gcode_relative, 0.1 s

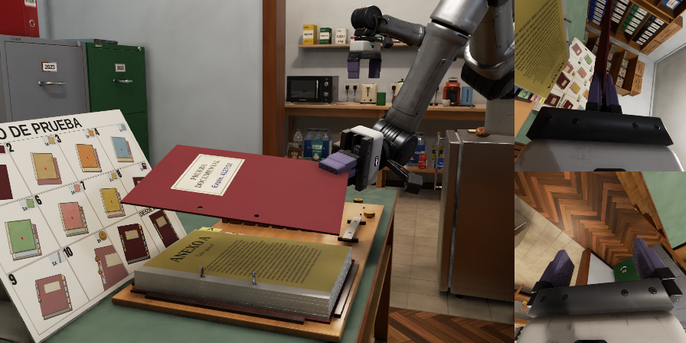R 508 101 330, 0 0 -100, 0 100 0, 94. L 21 803 183, -4 99 -15, -21 14 97, 3. Base. Camera -500 1403 340, 75 -63 -20, -65 -76 0

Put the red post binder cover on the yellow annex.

T2 G91 G1 X-1.8 Y-1.7 Z-18.9 A0.6 B2.0 C-1.7 S0.0
